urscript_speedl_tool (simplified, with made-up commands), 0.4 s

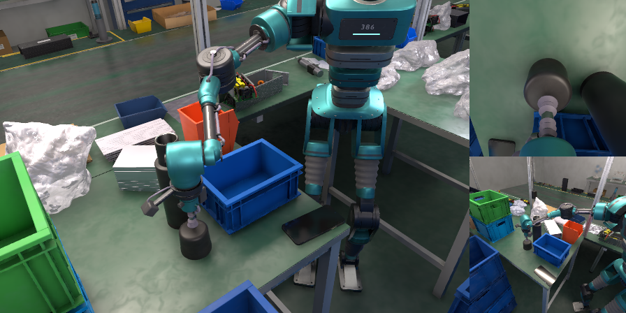R -129 607 591, -1 100 -1, -80 0 60, 0. Camera 1447, -3 58 81, 100 5 0

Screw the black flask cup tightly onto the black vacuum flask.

speedl(in_tool([0.001, 0.001, 0.034, 0.00, 0.00, 0.00]), a=5)
rq_move(255)
